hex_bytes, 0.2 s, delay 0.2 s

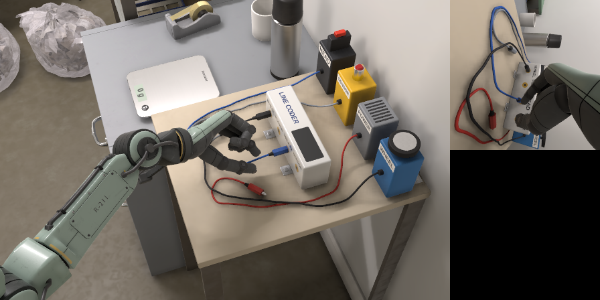R 11 961 696, 79 59 -17, 24 -3 97, 11, tips 18 35 148, 22 77 150, 8 53 90, -14 48 80. Camera 1029, -3 80 60, 100 4 0

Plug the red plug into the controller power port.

81379582B8897FD868E75800800800800800800800800800800800800
